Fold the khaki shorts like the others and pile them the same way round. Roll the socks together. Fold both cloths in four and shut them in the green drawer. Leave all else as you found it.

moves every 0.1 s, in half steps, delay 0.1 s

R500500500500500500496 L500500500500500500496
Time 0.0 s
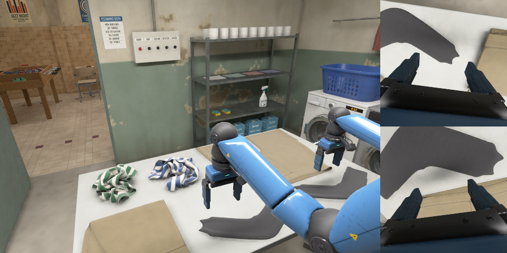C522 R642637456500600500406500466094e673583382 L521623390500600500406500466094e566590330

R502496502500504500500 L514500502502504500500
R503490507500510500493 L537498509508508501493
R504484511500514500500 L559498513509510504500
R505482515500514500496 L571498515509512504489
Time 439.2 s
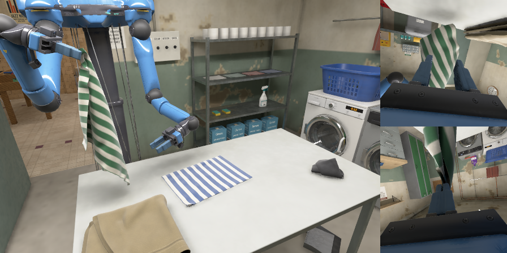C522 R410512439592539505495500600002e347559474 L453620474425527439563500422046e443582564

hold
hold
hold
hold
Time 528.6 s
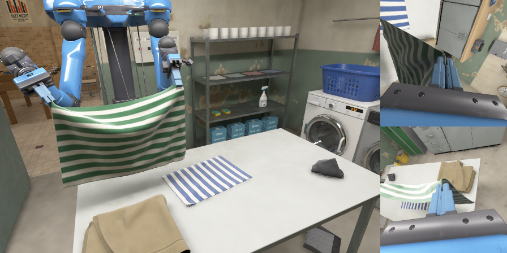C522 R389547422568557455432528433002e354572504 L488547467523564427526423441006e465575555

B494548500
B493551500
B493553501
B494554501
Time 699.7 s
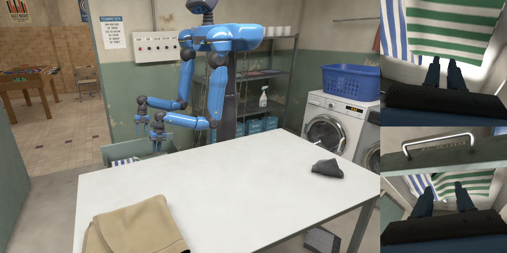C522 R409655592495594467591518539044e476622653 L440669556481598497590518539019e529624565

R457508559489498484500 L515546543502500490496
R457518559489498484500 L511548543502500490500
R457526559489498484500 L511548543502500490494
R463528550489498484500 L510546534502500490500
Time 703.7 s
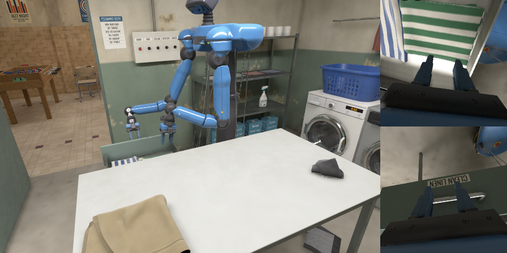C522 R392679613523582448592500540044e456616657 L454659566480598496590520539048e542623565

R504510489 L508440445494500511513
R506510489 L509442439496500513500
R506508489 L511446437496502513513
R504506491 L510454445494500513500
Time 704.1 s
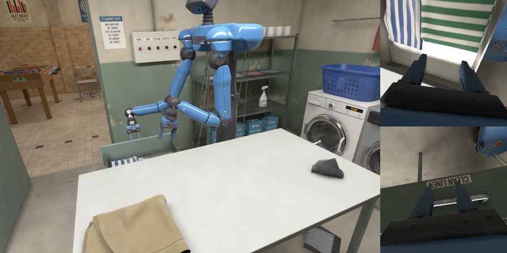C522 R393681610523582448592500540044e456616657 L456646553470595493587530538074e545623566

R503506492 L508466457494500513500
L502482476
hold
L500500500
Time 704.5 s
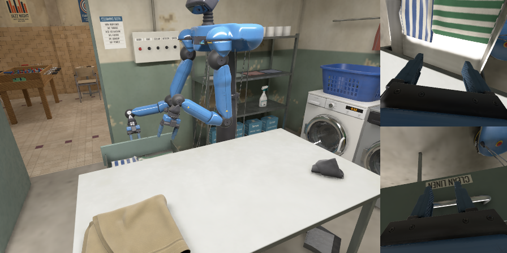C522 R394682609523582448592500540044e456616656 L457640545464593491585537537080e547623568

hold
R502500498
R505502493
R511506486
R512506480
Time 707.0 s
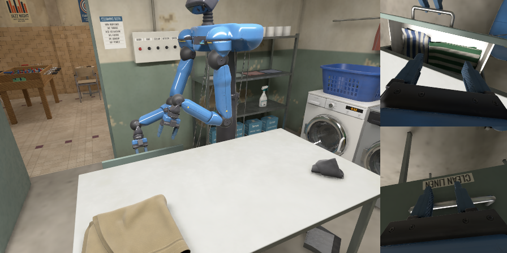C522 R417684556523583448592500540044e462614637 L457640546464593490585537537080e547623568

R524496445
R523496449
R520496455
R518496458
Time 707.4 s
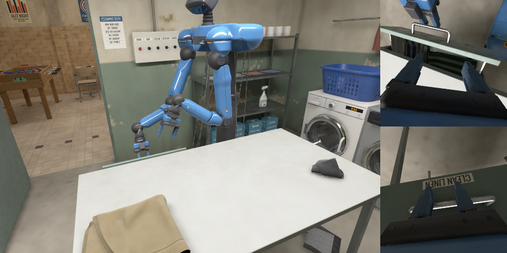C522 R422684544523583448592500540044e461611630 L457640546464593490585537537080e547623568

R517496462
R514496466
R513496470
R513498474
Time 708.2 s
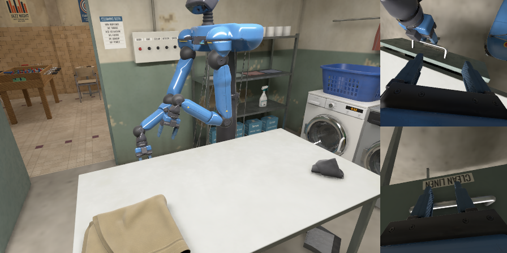C522 R428684530523582448592500540044e459606620 L457640545464593490585537537080e547623568

hold
hold
R503496492
R507496485
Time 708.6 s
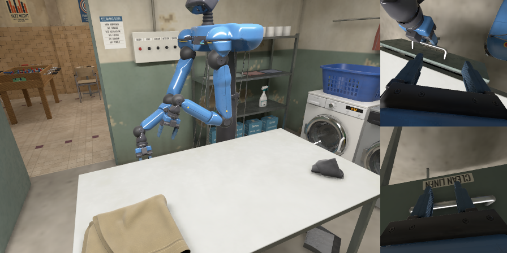C522 R428684530523582448592500540044e459605620 L457640545464593490585537537080e547623568

R507498483
R507498485
R506498487
R506498489
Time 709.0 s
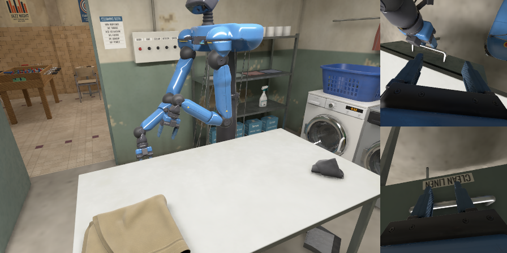C522 R430684526523582448592500540044e458603617 L457640545464593490585537537080e547623568

R506496491
R503498492
R503498492
R503496492
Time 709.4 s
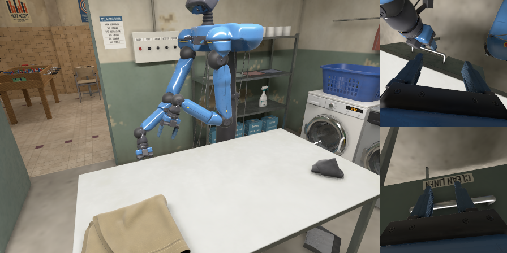C522 R431684525523582448592500540044e458602615 L457640546464593490585537537080e547623568

R503496492
hold
hold
R491494525498502500504 L500500498500500502503
R478490557498502500509 L500500498500500502505
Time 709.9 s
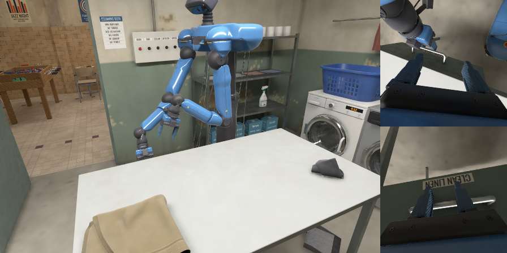C522 R431684525523582448592500540044e458601615 L457640546464593490585537537080e547623568

R474490579502502502500 L502498500
R475486581503500507517 L502498502500500500506
R482480580506500509500
R486474577508502514507
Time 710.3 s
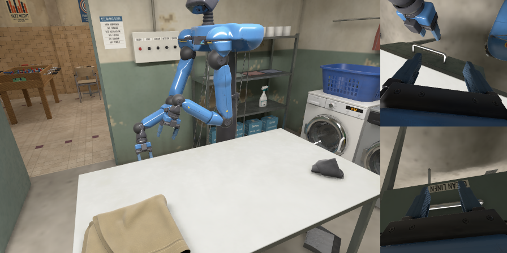C522 R426681539520583448592502540061e463612629 L457640545463592490585538537086e547623568

R493466576507502516500
R499460575508500514507 L500500500500500500503
R503456576508500514500
R503456576507502516506
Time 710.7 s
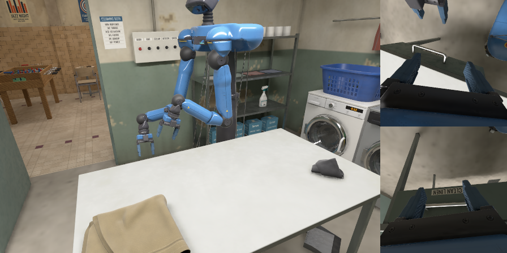C522 R424673555511587452591510539075e471619642 L457640545463592490585538537089e547623568

R503458576509502516500
R505458576509502516503
R506454578509504516500
R508450583511504516503 L502498500500500500503
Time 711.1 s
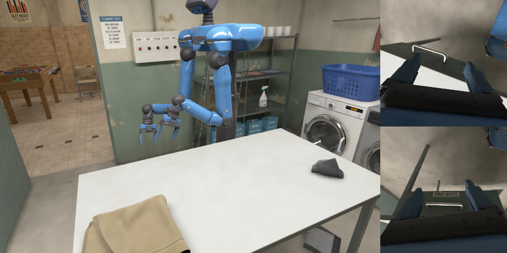C522 R424663572499590457590519538084e481622653 L457640545463592490585538537089e547623568

R509448585511504516500
R511448585511504516503 L500500500500500500504
R510452579511504516500
R510456571511506518503
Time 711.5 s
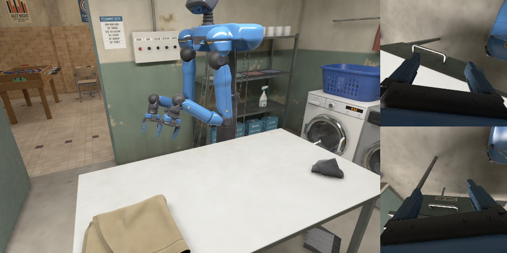C522 R426651590486592464589528537090e490624662 L457640545463592490585538537093e547623568

R508464558511506518500
R506472546509504516500
R503484527506502509500
hold
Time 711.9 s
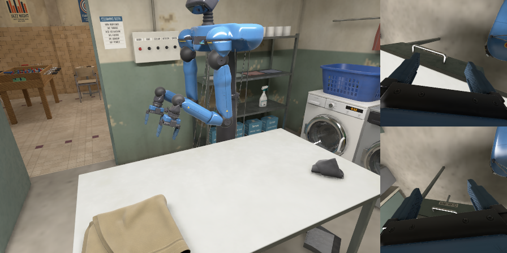C522 R428643603473592471586537536093e497623669 L457640545463592490585538537093e547623568

hold
hold
hold
hold
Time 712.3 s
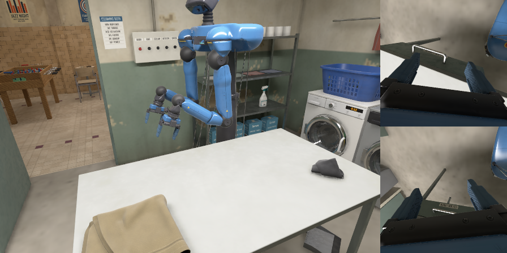C522 R428642604471592472585538537093e497623670 L457640545463592490585538537093e547623568

hold
hold
hold
hold
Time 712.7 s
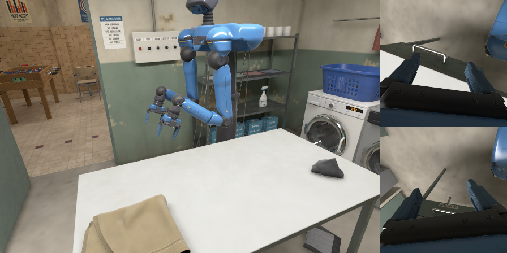C522 R428642604471592472585537537093e497623670 L457640545463592490585538537093e547623568

hold
hold
hold
hold
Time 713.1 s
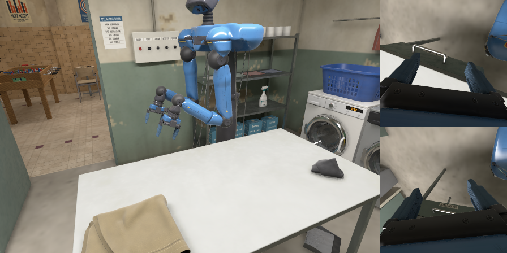C522 R428642604471592472585537537093e497623670 L457640545463592490585538537093e547623568

done
